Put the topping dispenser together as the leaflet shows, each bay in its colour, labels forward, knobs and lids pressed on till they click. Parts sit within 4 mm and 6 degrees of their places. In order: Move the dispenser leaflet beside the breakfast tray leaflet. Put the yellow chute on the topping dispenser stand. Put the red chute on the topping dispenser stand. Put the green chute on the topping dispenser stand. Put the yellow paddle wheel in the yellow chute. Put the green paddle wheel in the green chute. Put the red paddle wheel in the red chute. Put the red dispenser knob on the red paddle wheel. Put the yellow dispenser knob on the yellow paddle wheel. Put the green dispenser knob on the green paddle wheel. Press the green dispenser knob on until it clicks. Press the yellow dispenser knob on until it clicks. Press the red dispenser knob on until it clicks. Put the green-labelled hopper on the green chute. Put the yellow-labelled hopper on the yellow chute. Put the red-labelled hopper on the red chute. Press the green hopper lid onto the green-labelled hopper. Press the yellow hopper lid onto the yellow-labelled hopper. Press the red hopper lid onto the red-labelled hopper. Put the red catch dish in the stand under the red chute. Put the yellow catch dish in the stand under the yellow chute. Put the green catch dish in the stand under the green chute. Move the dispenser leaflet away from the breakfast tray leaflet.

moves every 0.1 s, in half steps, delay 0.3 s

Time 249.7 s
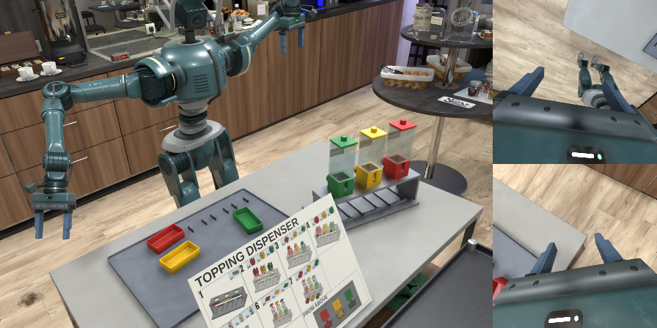C530 R352682468497581442400501506073e335610568 L541603649501600499436500424110e540577718

R579506440500428500500
R584508443500426500500
R588508449500420498500
R592506460500416498500
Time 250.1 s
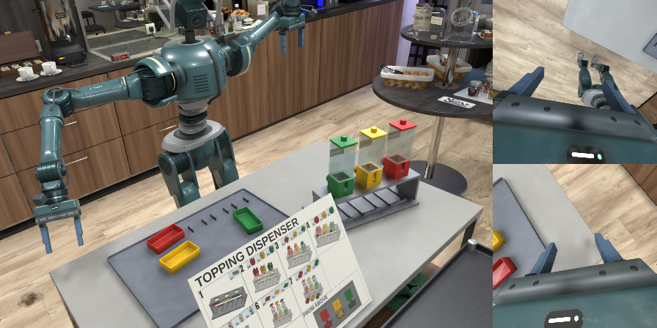C530 R367683457523581446407502463073e339611557 L541603649501600499436500424110e540577718

R588502479500414500500
R583500504498414500500
R580500526496414499500e582474431
R579504551498414498500e559494456 Le502502498
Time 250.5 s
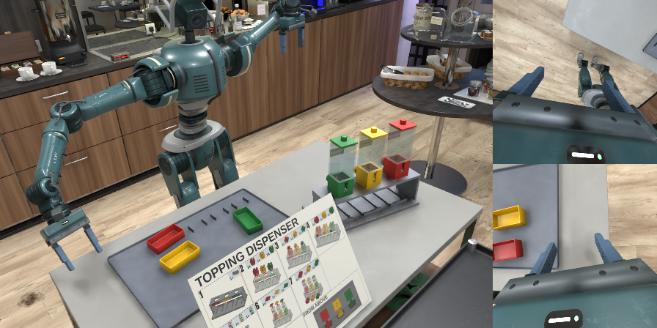C530 R385684447549581468442503419073e351617539 L541603649501600499436500424110e540577718

R576508575500414500500
R576512595500408500500
R575508599500410498500
R564504591500422498500
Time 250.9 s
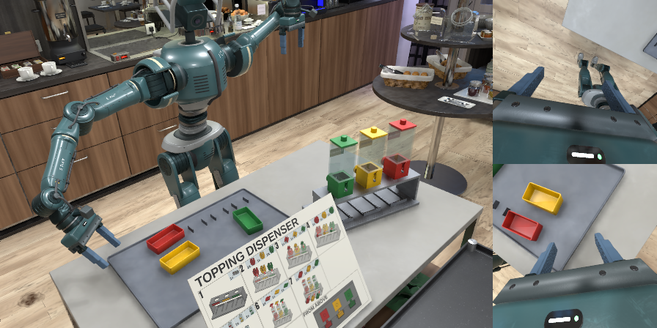C530 R401685454559581499496501400073e367613525 L541603649501600500435500424110e540578718

R554506580500430498500
R542512563500444500500
R530524545500460500500
R518528528500476500500
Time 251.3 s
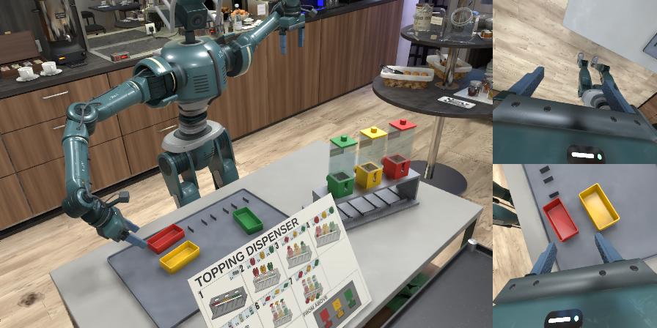C530 R415687474550580533555500417073e370613523 L541603649501600500436500424110e540578718

R505524511500490500500
R502516504500496500500
R500510500
R500508498
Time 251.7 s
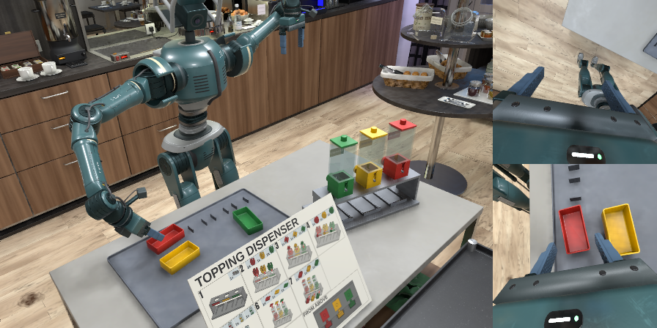C530 R420691483540580545575500434073e373614521 L541603649501600500436500424110e540578718

hold
hold
R500500500
hold
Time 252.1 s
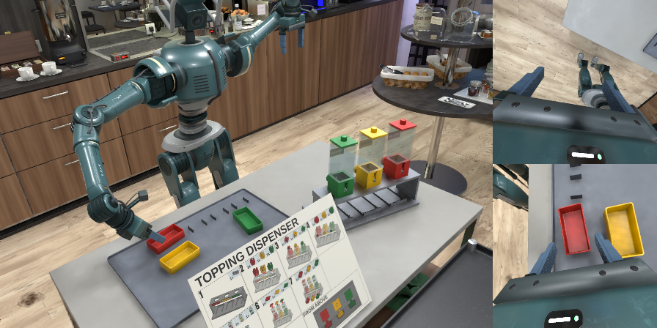C530 R420693483539580545575500434073e375614520 L541603649501600499436500424110e540578718

hold
R500516500
R500532502
R500538502
R500532500
R500524500
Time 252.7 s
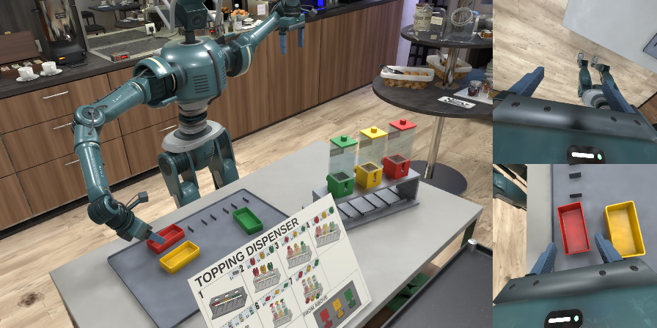C530 R420695483539580545575500434073e376615520 L541603649501600499436500424110e540578718

R500514498
R500506500
hold
hold
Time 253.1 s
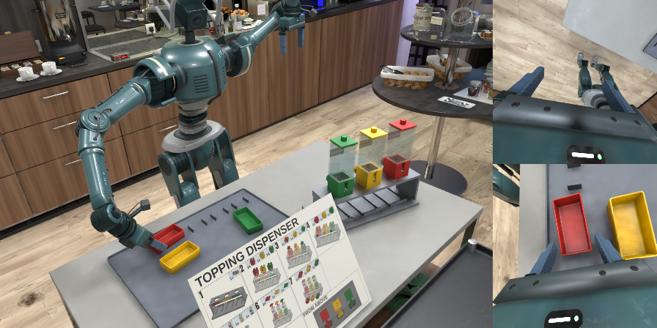C530 R420702483539580545575500434073e379617519 L541603649501600499436500424110e540578718

R500500500500500500495
hold
hold
R500500500500500500495
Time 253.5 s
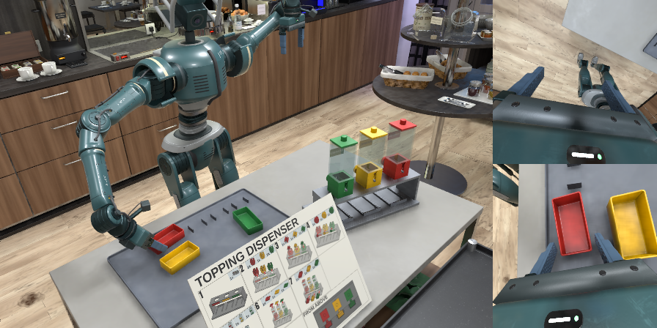C530 R420702483539580545575500434073e379618519 L541603649501600499436500424110e540578718

hold
R500500500500500500495
hold
R500500500500500500495
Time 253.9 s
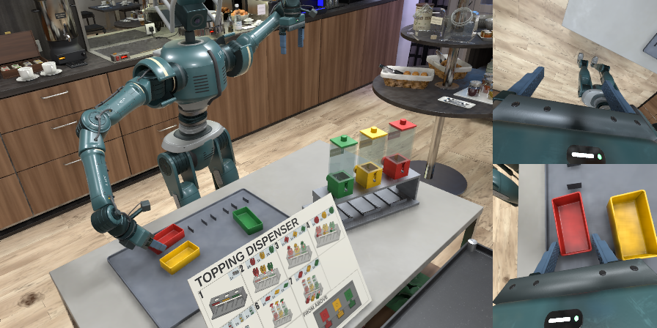C530 R420702483539580545575500434063e379618519 L541603649501600499436500424110e540578718

hold
hold
hold
R500500500500500500495
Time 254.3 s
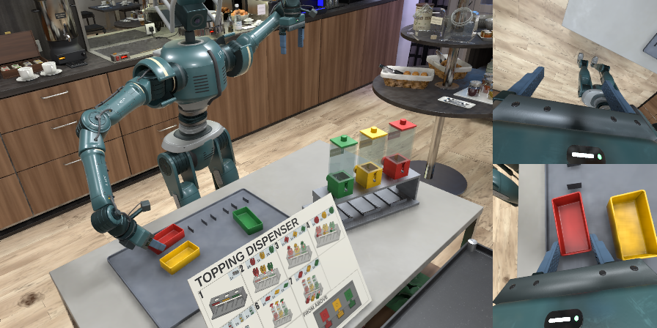C530 R420702483539580545575500434055e379618519 L541603649501600500436500424110e540578718

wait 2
R502480502500504500500
R509460505500508500500
R524444517500524500500
R540442529500540500500
R551442538500550500500
R553448538500552500500
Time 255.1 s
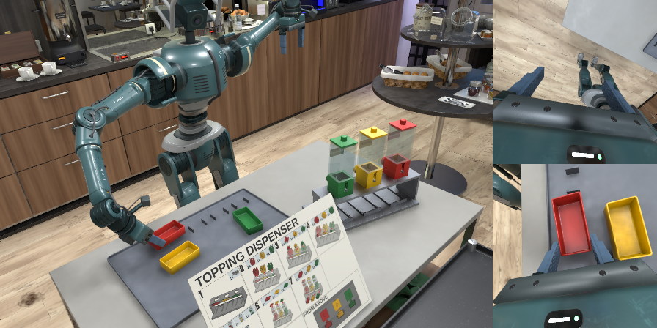C530 R422697483541580543572500431055e376616520 L541603649501600500436500424110e540578718

R546456532502546498500
R535466526502536498500
R525476519502526498500
R518484512500518500500
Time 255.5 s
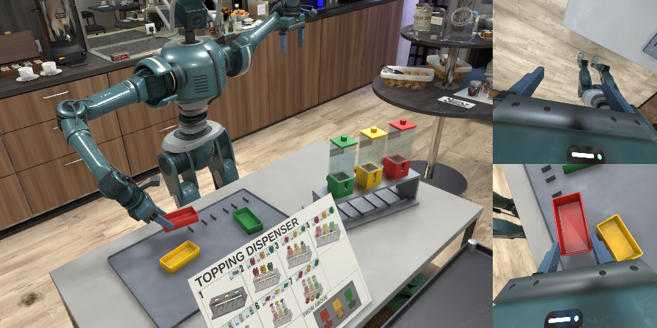C530 R432686491552581526544500410055e360613530 L541603649501600500436500424110e540578718

R509490507
hold
hold
hold
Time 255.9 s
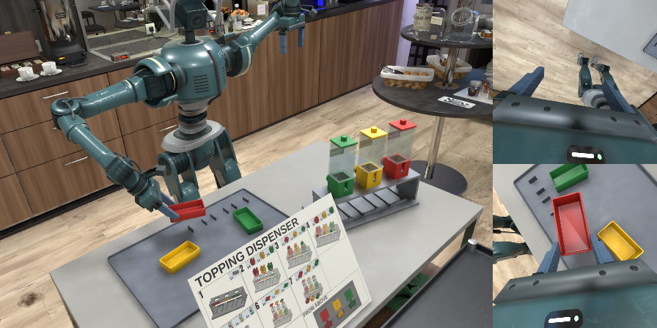C530 R436681494557581517528500404055e354613535 L541603649501600500436500424110e540578718

B500502501
B502507504
B504514508
B506521513
R504498501500500500500 B506527516
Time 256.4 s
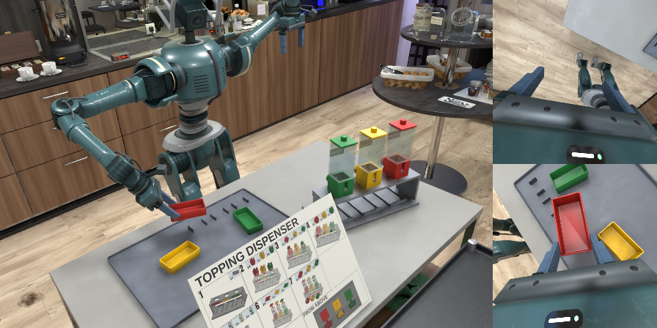C530 R437681495557581517528500404055e354613536 L541603649501600500436500423110e540578719

B507532519
R500500500 B508535520
B509535520
B508534520
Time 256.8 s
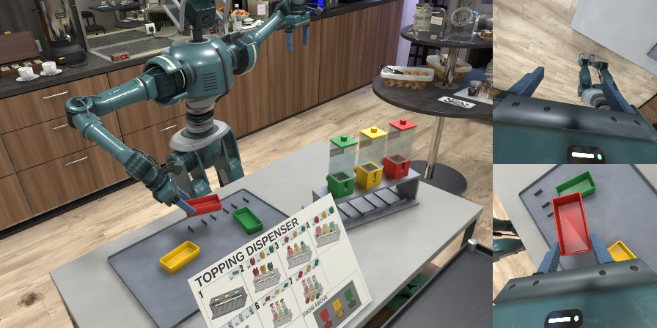C530 R450681501556581519532500405055e364613537 L548603659501600500439500421110e544578727

B507531518
B506526515
B505519512
B503512508
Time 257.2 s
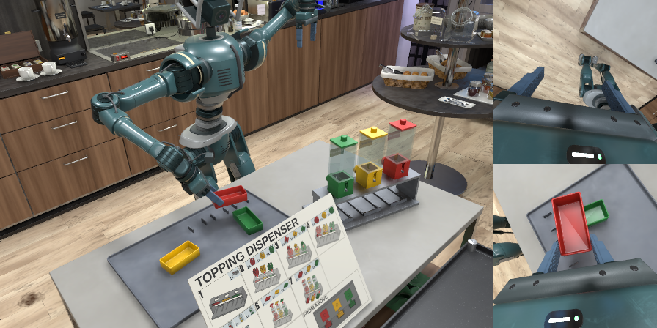C530 R471681511555581522538500407055e382613542 L559603674501600500443500418110e551578742

B502505504
B502505502
B504510505
B506518510
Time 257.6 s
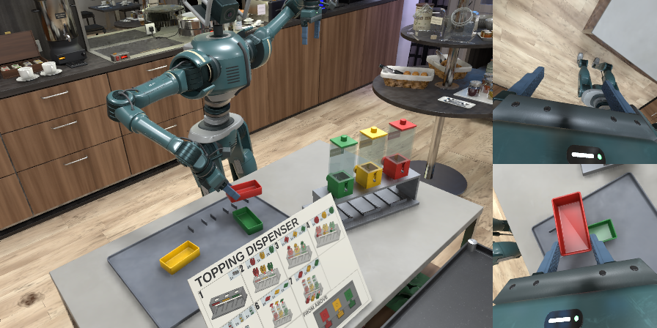C530 R481681516554581524540500409055e393613546 L564603683500600499446500416110e554578751

B509524515
B511530518
B512534519
B512535520
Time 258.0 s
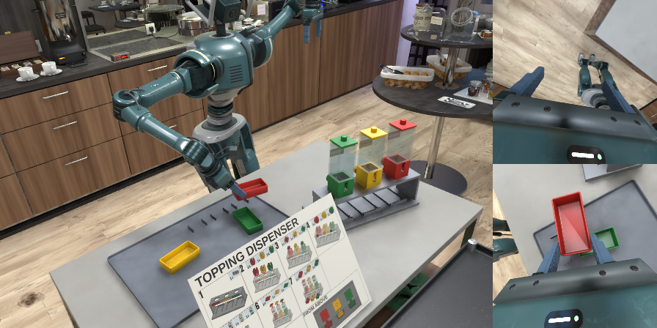C530 R487681520554580525542500409055e398613547 L568603688501600500448500415110e556578755

B512535520
B512533520
B511529517
B509524514
